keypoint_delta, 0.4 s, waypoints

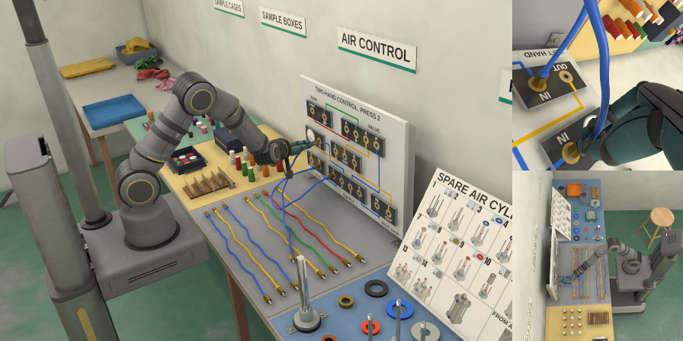R 79 702 1425, 91 10 41, -42 34 84, 0, tips 13 31 105, 18 44 106, 3 42 106. Base. Camera 881, -6 48 88, 99 12 0

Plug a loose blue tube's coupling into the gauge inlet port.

R512496506500502499500502499t501514495i498487495m501496497 B500500500
